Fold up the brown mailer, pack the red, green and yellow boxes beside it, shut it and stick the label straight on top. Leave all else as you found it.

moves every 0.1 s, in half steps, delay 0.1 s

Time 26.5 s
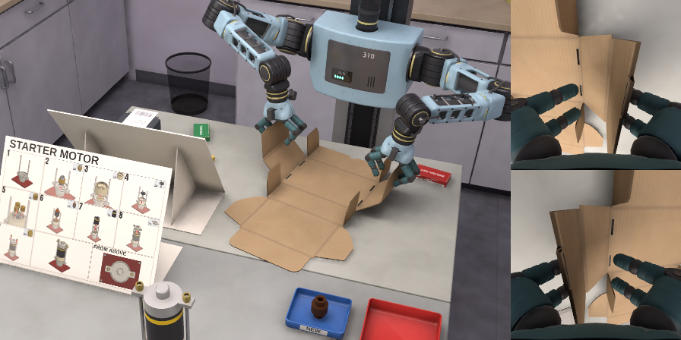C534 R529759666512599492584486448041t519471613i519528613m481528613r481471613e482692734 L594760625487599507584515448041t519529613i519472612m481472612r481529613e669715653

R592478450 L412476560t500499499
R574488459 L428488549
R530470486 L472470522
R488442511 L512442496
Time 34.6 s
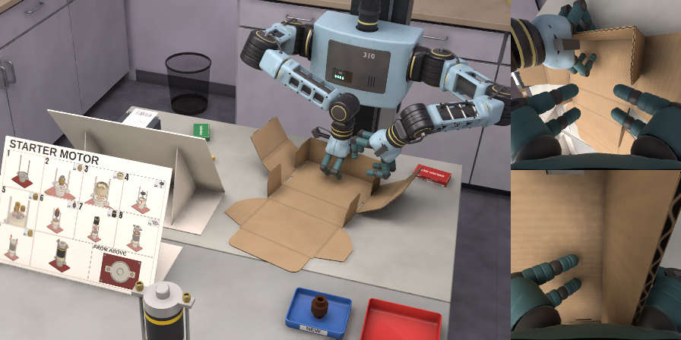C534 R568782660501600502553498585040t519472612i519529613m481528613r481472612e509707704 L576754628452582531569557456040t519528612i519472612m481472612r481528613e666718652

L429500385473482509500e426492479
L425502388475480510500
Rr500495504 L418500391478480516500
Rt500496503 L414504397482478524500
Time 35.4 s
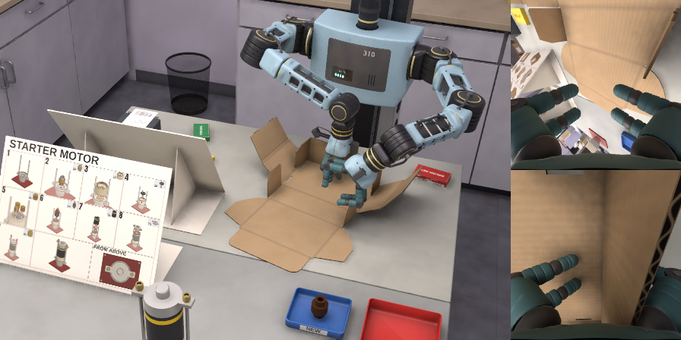C534 R568782660501600502553498585041t519472612i519529613m481528613r481472612e509706704 L553756597433574507566563458040t519528612i519472612m481472612r481528613e644721648

L497586498505494518500e515552503
L510556514503498509500
L513514520503502502500
L513486525506506499500
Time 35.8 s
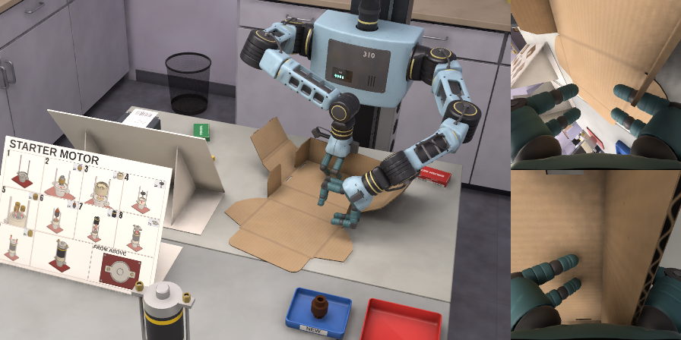C534 R568782660501600502553498585040t519472612i519528612m481528613r481472612e509706704 L553768596426567507560570462040t519528612i519472612m481472612r481528613e645729648

L512472526507508497500
Rt500496504i500501501m500499500r500494504 L516466531508508495500
L521462537509510494500
L526462545512510493500
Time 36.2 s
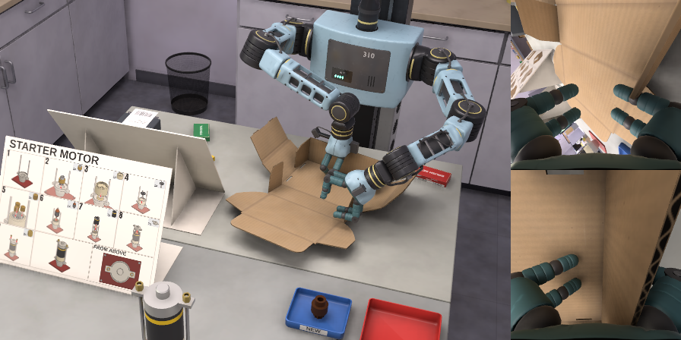C534 R568782660501600502553498585040t519472612i519528612m481528613r481473612e509706704 L554764599428568512560570461040t519528612i519472612m481472612r481528613e647728648

Rm500500499 L529462554512512493500
Rt500495503 L534466562513512491500
Rr500493504 L540472571513512491500e549482505
L544480576514512493500
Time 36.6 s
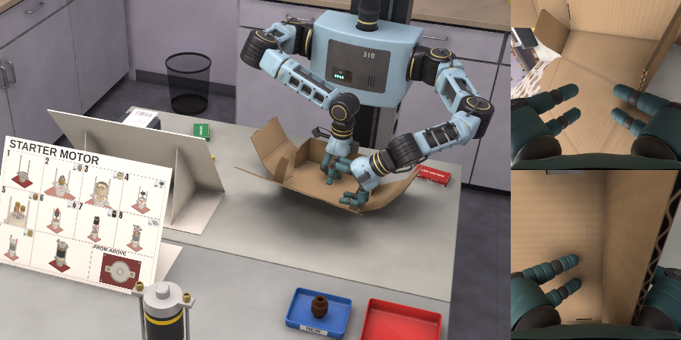C534 R568782661501600502553498585041t519472613i519529613m481528612r481472613e509706704 L560757609432570521560570461040t519528612i519472612m481472612r481528613e653725649

L547494578514514493500t500501501
Rm500501501 L546506580514514493500
Rr500493504 L541518574515516491500
L533524567515516491500t500502501
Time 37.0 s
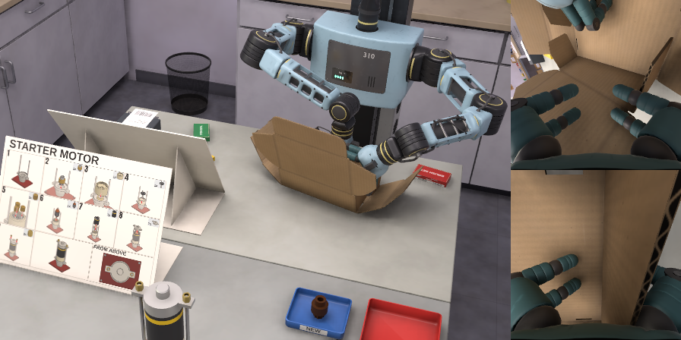C534 R568782661501600502553498585041t519472613i519529613m481528612r481472613e509707704 L567757621436571530560570461040t519527612i519472612m481472612r481528613e662724650

L528522556
L525516549509508497500
L526512545t500502501e536502514
L526508545t500500499e538500515
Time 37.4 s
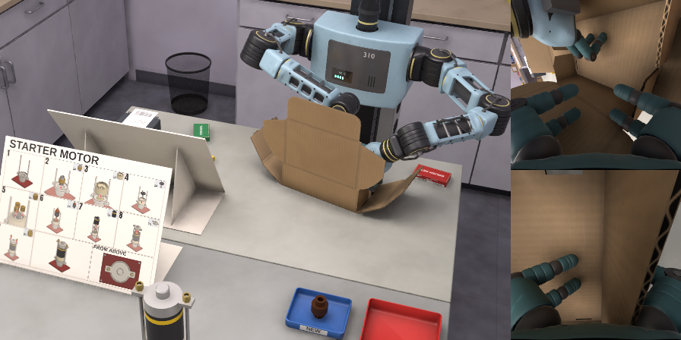C534 R568782661501600502553498585041t519472613i519529613m481529613r481472613e509707704 L571759629440571536560570461041t519529613i519472612m481472612r481526611e667725652

L527510543t500499499e541496517
L525512540r500503502e535502515
L518516528r500504502
L508518517
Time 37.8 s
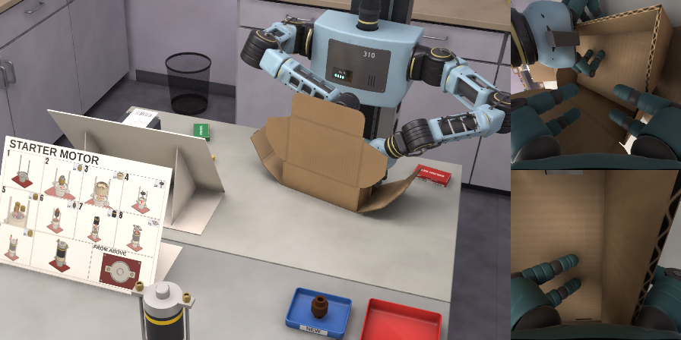C534 R568782661501600502553498585041t519472613i519529613m481529613r481472613e509707704 L575760636440571537560570461040t519528612i519472612m481472612r481526612e673725655

Ri500499500 Lr500504502
Ri500499499 L500516504t500502501r500504502
Lt500503502r500505502
Lt500504502
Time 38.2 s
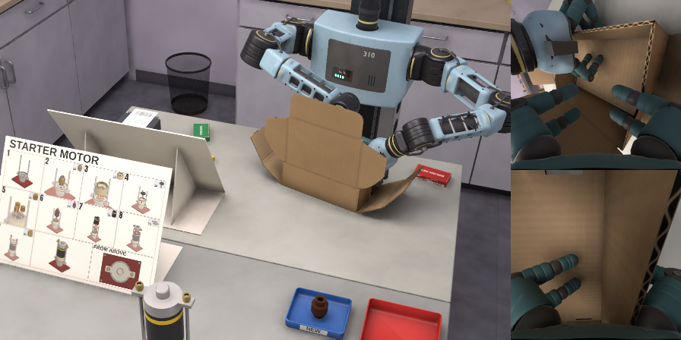C534 R568782661501600502553498585040t519472613i519528612m481529613r481472613e509707704 L576761636441572537560569461038t519526611i519472612m481472612r481527612e673725655

hold
Lt500505503r500506503
R497510501
R494472501504502498500i500501500 Lt500505503
R489428502500502500500i500501501 Lt500505502r500506502
R485384502497504501500r500494502 Lt500506502
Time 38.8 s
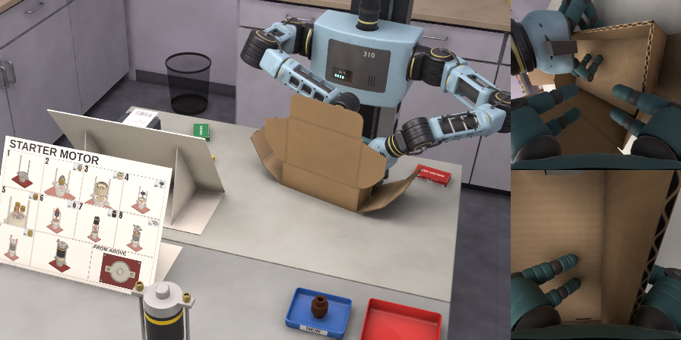C534 R568781661501600503553497585043t519469615i519528612m481529613r481469615e508705705 L576761636442573537561569460039t519527612i519472612m481472612r481527612e673725655

R481360507496506502500t500502498r500502498 Lt500505502
R470372514497518501500t500503497r500504497 Lr500507503
R458396521498532499500r500504497e466444545 Lt500505502r500507503
R448424526498544496500t500501499 Lr500507503
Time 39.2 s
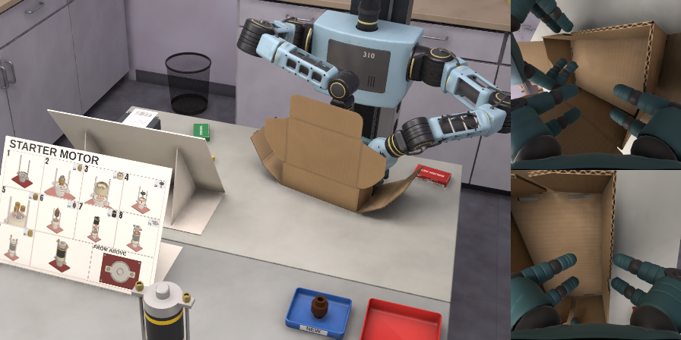C534 R565764661501600500556499583042t519470614i519529613m481529613r481469615e506698709 L576760636442573536561569460040t519528612i519472612m481472612r481527612e673725655

R444442528499550494500 Lt500505502
R443454530499552494500 Lr500507503
R443460530502552494500 Lr500507503
R441462529502552494500
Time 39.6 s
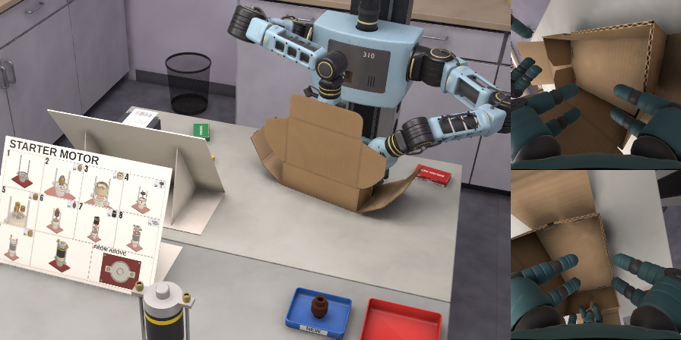C534 R557753665503600498575499567041t519471613i519529613m481529613r481471613e498692717 L576760636442573536561569460041t519528613i519472612m481472612r481528612e673725655

R441464529502552494500
R439466528500552493500
R438472529500550493500
R429480528499550490500 Lt500504502
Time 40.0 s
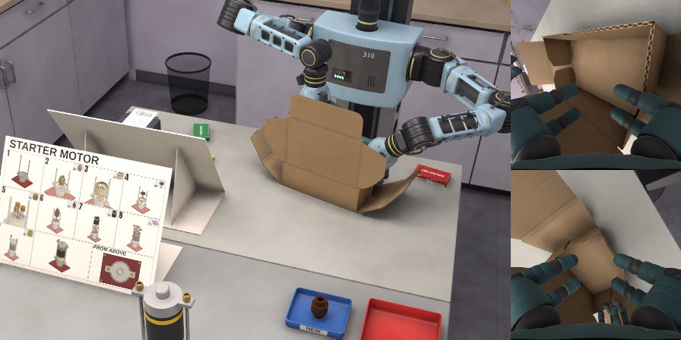C534 R547747670507600496592495540041t519471613i519529613m481529613r481471613e489689728 L576760636442573536561569460041t519529613i519472612m481472612r481528613e673725655

R421490530501550487500
R412500529501550484500
R408510529500548481500
R405514529500548481500
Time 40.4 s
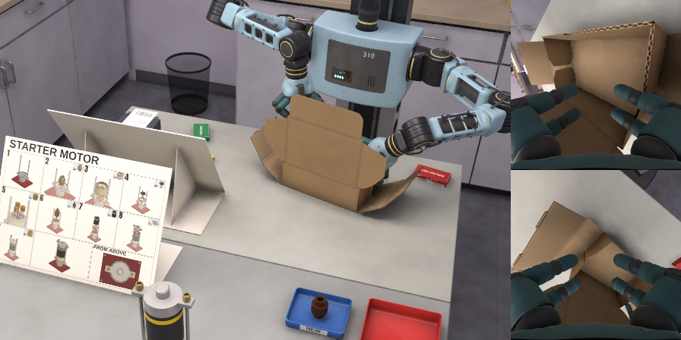C534 R536745674512599494598489517041t519471613i519529613m481529613r481471613e482691737 L576760636442573536561569460041t519529613i519472612m481472612r481529613e673725655

R403516528501546479500
R403516528501546479500
R403518528501546479500
R406522528499548480500e472546589
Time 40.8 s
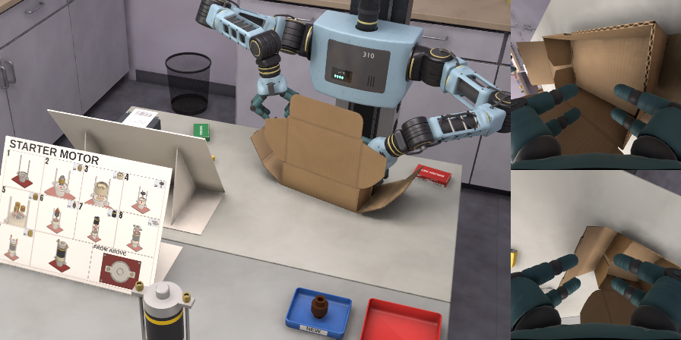C534 R521747678521597489597478492041t519471613i519529613m481529613r481471613e473698751 L576760636442573536561568460041t519529613i519472612m481472612r481529613e673725655

R412532527500548478500 Lr500506502
R429562521498544477500 Lt500503501
R448594514499540476500
R465624506500534474500
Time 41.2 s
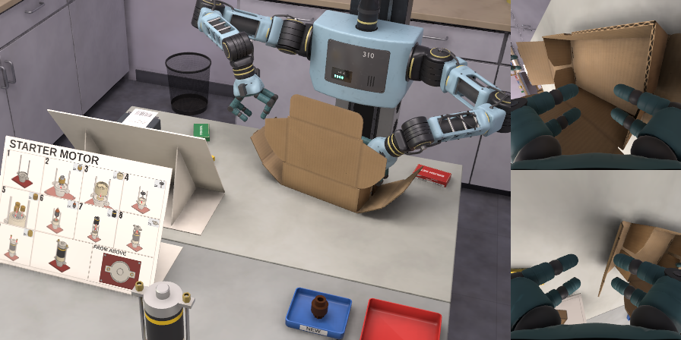C534 R507752682529594482589466468041t519471613i519529613m481529613r481471613e469706764 L576760636442573536561568460041t519529613i519472612m481472612r481529613e673725655

R483630501498530473500
R515598484499522480500
R550550466e499498464
R576498451500504496500e504472434
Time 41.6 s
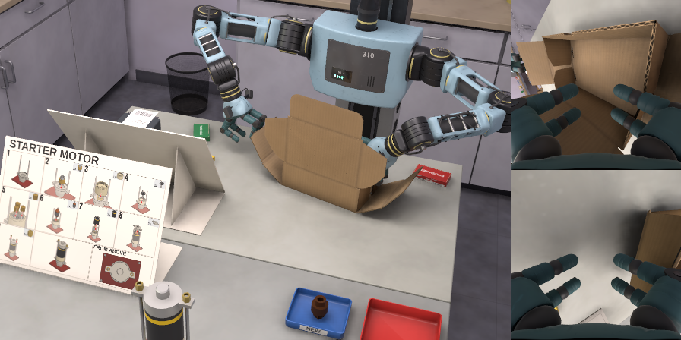C534 R504770682539589476576454454041t519471613i519529613m481529613r481471613e467714770 L575760636442573536561568460040t519528613i519472612m481472612r481529613e673725655

R591466447504500498500
R596446447504496498500
R596438447507496497500
R597442448506494494500
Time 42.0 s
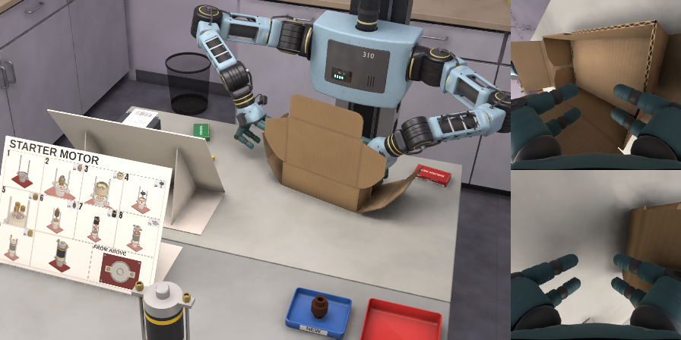C534 R518767674541589477575454452041t519471613i519529613m481529613r481471613e469708755 L576760636442573536561568460040t519528613i519472612m481472612r481529613e673725655

R598452447506496494500
R597474448504496491500 Lr500506501
R591496451502496489500
R576520459502494489500
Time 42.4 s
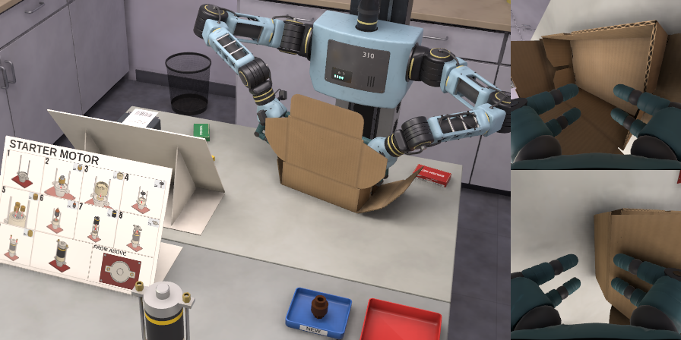C534 R531761667543588481575453452041t519471613i519529613m481528613r481471613e473704745 L576760636442573536561568460040t519528612i519472612m481472612r481528613e673725655

R559532471504494491500 Lr500506502
R540530483
R523522491m500505503
Rm500505503 Lr500507502
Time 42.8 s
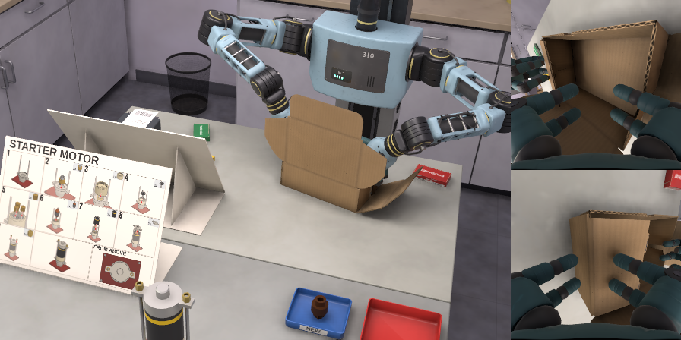C534 R541764661549586484573450453041t519471613i519529613m481526611r481471613e477705735 L575760636442573536561568460040t519528612i519472612m481472612r481528612e673725655

Rm500504503 Lt500504502
Rm500504502
hold
R502506501503500502500t500503497i500497497m500501500r500503497
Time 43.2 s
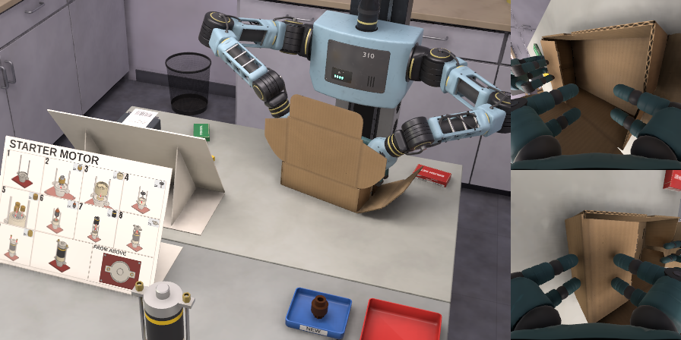C534 R542765661549586484573450454041t519471613i519529613m481529613r481471613e477705734 L576760636442573536561568460040t519528612i519472612m481472612r481528612e673725655

R505520503512498510500 Lr500507503
R508538505523496520500m500499500
R509548508532494525500t500503498i500497498m500499500r500503498
R507552512537492528500t500504499i500496499m500500501r500504499
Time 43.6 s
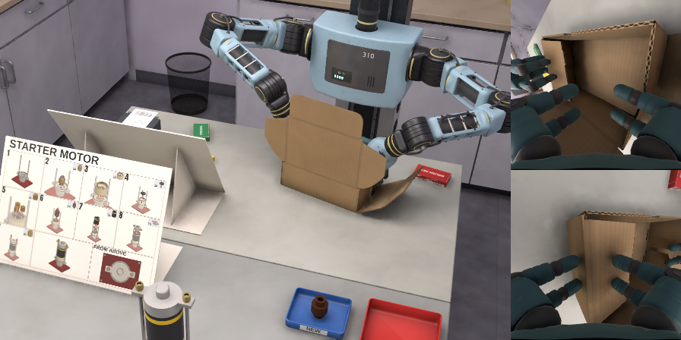C534 R543767661546588489575455452036t519474610i519526610m481528613r481474610e478705732 L576760636442573536561568460041t519528613i519472612m481472612r481528612e673725655

R505546515538494529500t500504499i500496499m500500501r500499500
R503540518539494528500t500505500i500495499m500501500r500499500
R500530519539496525500t500505500i500499500
R500522519536496521500t500502499i500496498m500494498r500505498
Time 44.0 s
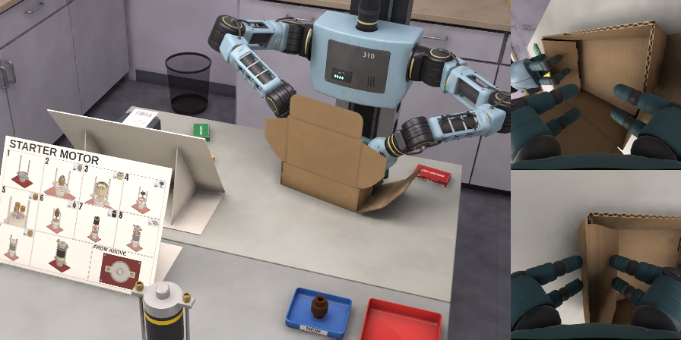C534 R543775664531595511583479448026t519479609i519522609m481529613r481475610e488704720 L576760636442573536561568460041t519528613i519472612m481472612r481528613e673725655

R501516517531498515500t500505496i500490494m500486494r500512493
R502512515525498509500t500508493i500484489m500479489r500518488
R501508513518500505500t500508494i500485490r500515490
Rt500511494i500486493m500488491r500513493
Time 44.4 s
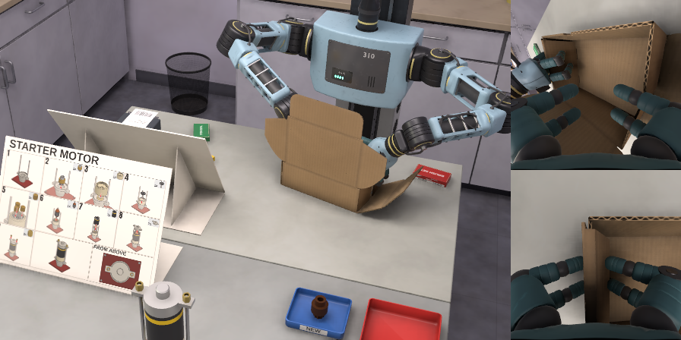C534 R543777666523594526584494446016t519483607i519515605m481520609r481483605e492705715 L576760636442573536561568461041t519528613i519472612m481472612r481528613e673725655

R500502504504500500500i500488494r500513494
Ri500488495m500491494
R502502501m500493496r500510495
R504504500i500491496m500496498
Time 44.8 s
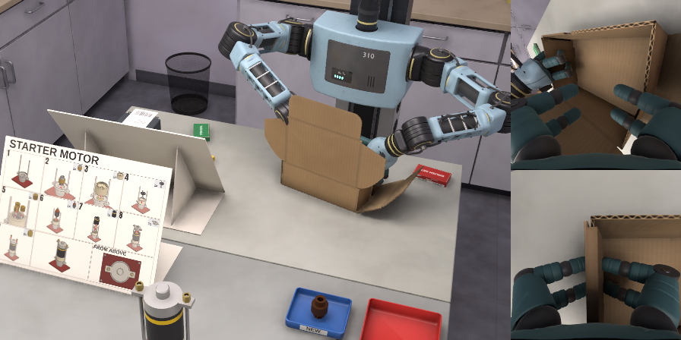C534 R542778668523593530584497446008t519487606i519511604m481514605r481488604e493705714 L576760636442573536561568460041t519529613i519472612m481472612r481528613e673725655

R507516497t500509495i500490496m500495496r500510496
R508526498e508506491
R509528497t500508496
Ri500489493r500510495 Lr500507502
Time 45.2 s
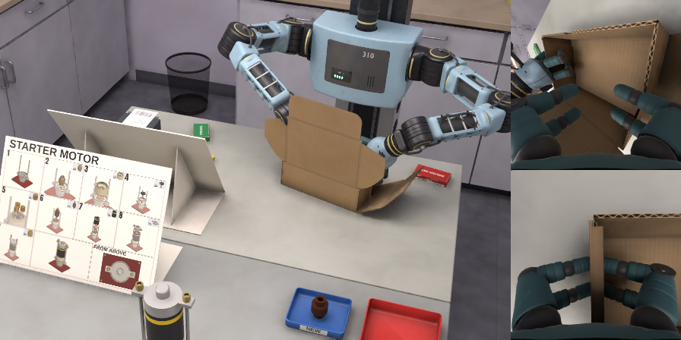C534 R542778668523593530584497446003t519490605i519509604m481510603r481490603e493705714 L575760636442573536561568460041t519529613i519472612m481472612r481529613e673725655

Ri500489494
Lt500503501
Lr500506502
hold
R507522497
R504508500
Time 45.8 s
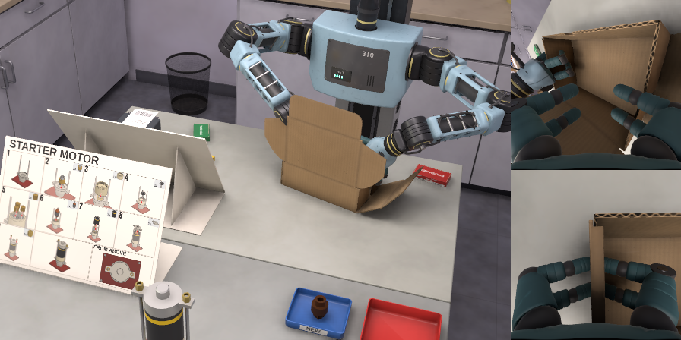C534 R542778668523593529584497445003t519490605i519509603m481510603r481490602e494705714 L575760637442573536561568460041t519528613i519472612m481472612r481529613e673725655

R501496503
R501494503504498505500
R501498503505498508500
R504512500505498508500 Lr500506502
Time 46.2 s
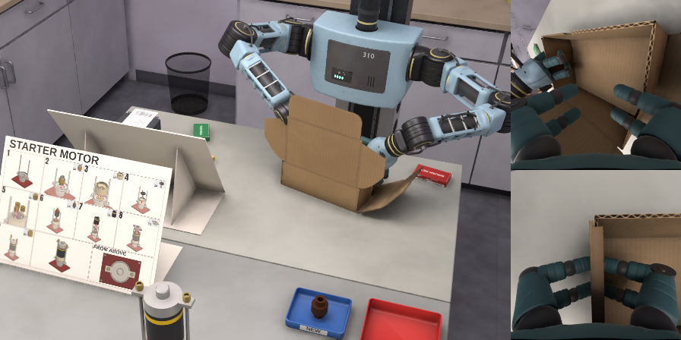C534 R542778668521593531584499445003t519490606i519510605m481511604r481491604e494704714 L576760636442573536561568460040t519528613i519472612m481472612r481528612e673725655

R504526500i500488492m500495496
R504528500
hold
hold
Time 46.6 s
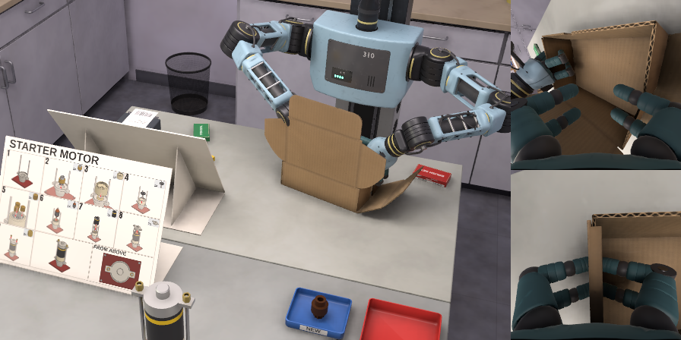C534 R542778668520593532584501445003t519491605i519510604m481511603r481491603e495704713 L576760636442573536561569460040t519528613i519472612m481472612r481528613e673725655

hold
R503526499503498502500t500505497i500491496m500497498r500506497
R503528499504498505500t500502499i500497499m500499499r500502499
R503530499506498506500t500499500i500500501m500500501r500500501
R502530501505498508500t500501500i500500501m500500501r500500501
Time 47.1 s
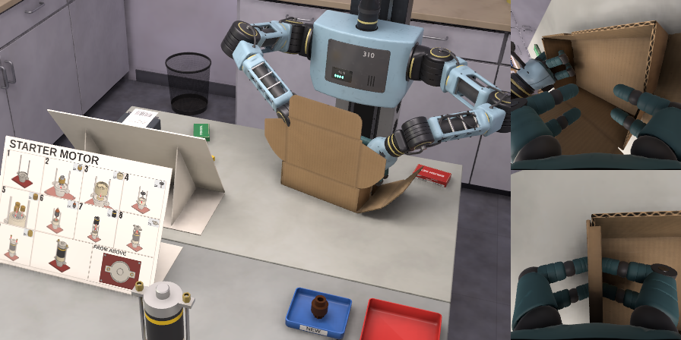C534 R542779668518593532584503445004t519490605i519510603m481511602r481491602e496705713 L576760636442573537561569460040t519528612i519472612m481472612r481528613e673725655

hold
Rt500497504i500504506m500505506r500495506
R503524502507498500500t500499502i500502504m500502504r500498504
Ri500501503
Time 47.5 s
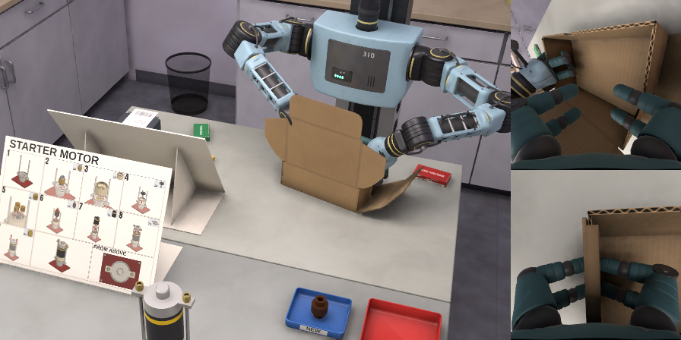C534 R542780668515594531584505445008t519488607i519512606m481514605r481488606e496704712 L576760636442573537561569460040t519528612i519472612m481472612r481528613e673725655

Rm500499501r500501501
Rt500498501i500501502m500500502r500498502
R505520503t500497502i500502502r500498502 L500508500
R505512503505498492500 L501472498503498499500
R506504502503498488500t500499501 L504428498500498496500
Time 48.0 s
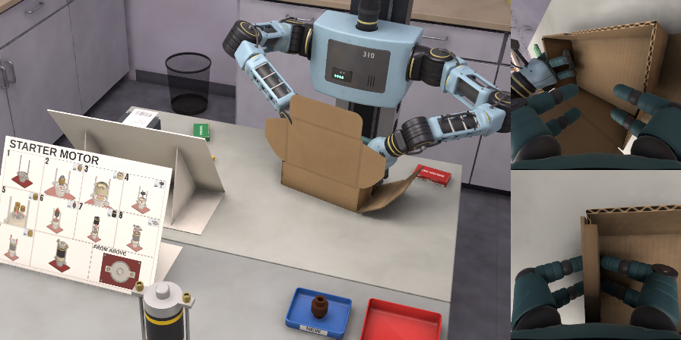C534 R542780668514594531584505445012t519486609i519514609m481514609r481486609e496704712 L576760636442573537561569460041t519529613i519472612m481472612r481529613e673725655

R505502503501498487500 L509390494491498487500e489450495
L519374489485500476500t500499499r500499499e477432492
Rt500501499 L540388478480500468500r500498498
L560412465479500465500
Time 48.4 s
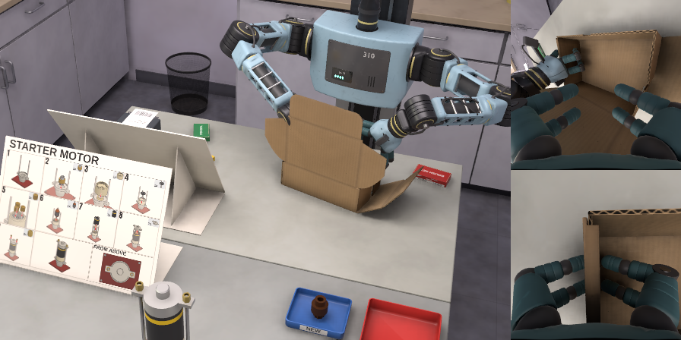C534 R542779667519594530584500446013t519485610i519514609m481514609r481486609e494704714 L578745635448579533566562458041t519529613i519472612m481472612r481530614e672719654

L583454451482500472500
L602492442487500480500
L613520435493500486500
L619532429495500490500e539506520
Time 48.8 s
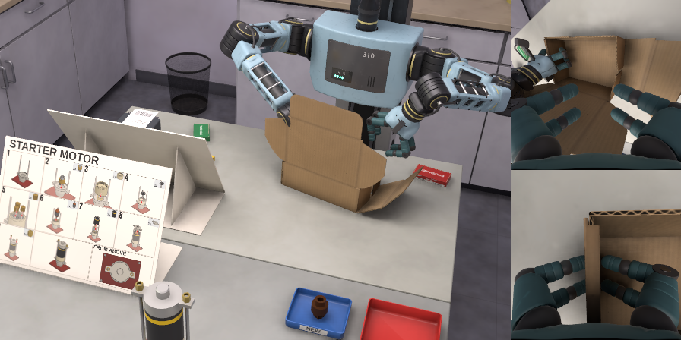C534 R542779667519593530584500446012t519486609i519514609m481514609r481486609e494704714 L593739626460588525574547453041t519529613i519472612m481472612r481528613e673714655

L619536429495500490500
L618540431494502491500
L611550434495502492500
R501506503 L601568439
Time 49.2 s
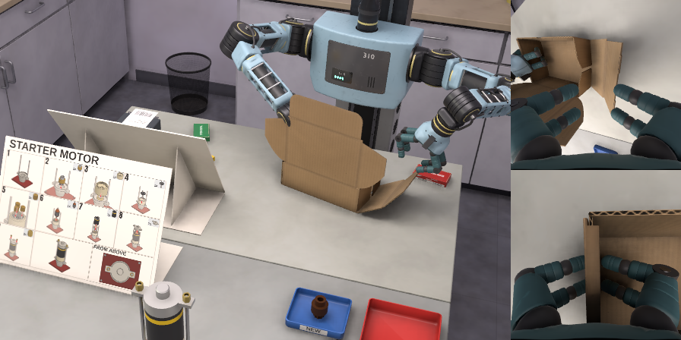C534 R542779667520593530584500446012t519486609i519514609m481514609r481486609e494705714 L609743616463590523576544452041t519529613i519472612m481472612r481528613e678714658

L575594453499500497500
L547618468502500501500
L525636480502500504500
R501506503 L508634491503498507500e504538500
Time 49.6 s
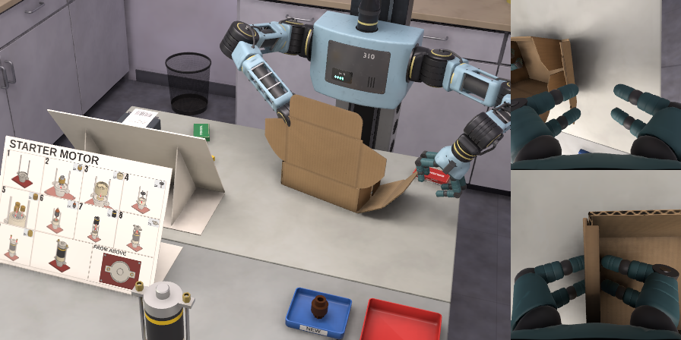C534 R542779667520593530584500446012t519486609i519514609m481514609r481486609e494705714 L620758609463590524576544452041t519529613i519472612m481472612r481528613e681719659

L475598513e503524502
Rt500500501 L443550537501500503500
L419500555503502499500
L412466563504502498500
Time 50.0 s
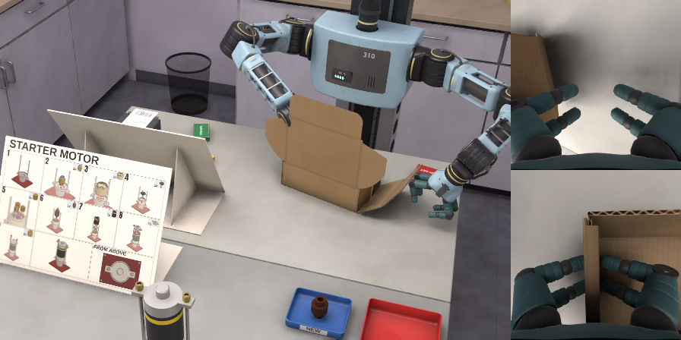C534 R543779667520593530584500446013t519485610i519514609m481514609r481486609e494704714 L614772612461589525575546452041t519529613i519472612m481472612r481528613e681723659

L411446564507504497500
L414440564507504497500
Rt500501499 L413444565508504495500e462482478
L412452567508504495500e457482477
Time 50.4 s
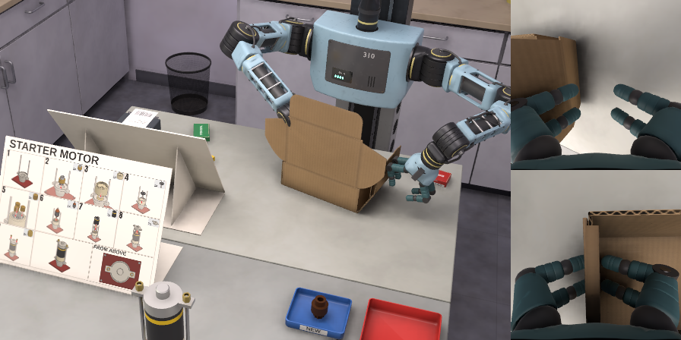C534 R542779667520593530584500446013t519486610i519514609m481514609r481486609e494704714 L601764621463589529575546453041t519529613i519472612m481472612r481528613e677721657

L413474565510506499500e457490477
L417496563511506502500e461500482
L432520554512506503500e461506482
L449534543509504501500
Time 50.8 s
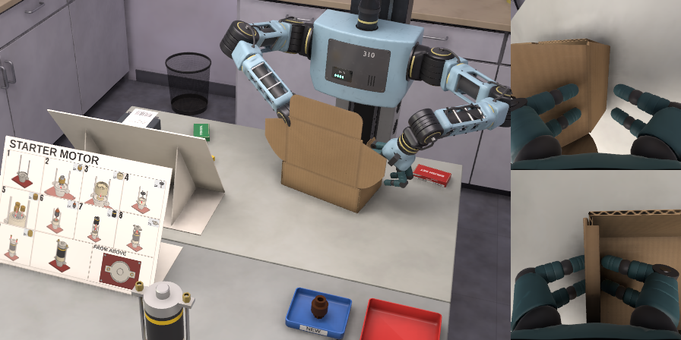C534 R542779667519593530584500446012t519486609i519514609m481514609r481486609e495704713 L589761630465587533574548453041t519529613i519472612m481474611r481528613e672720654

L467530529507504500500m500496503
Lm500495503
Lm500495503
Lm500496503
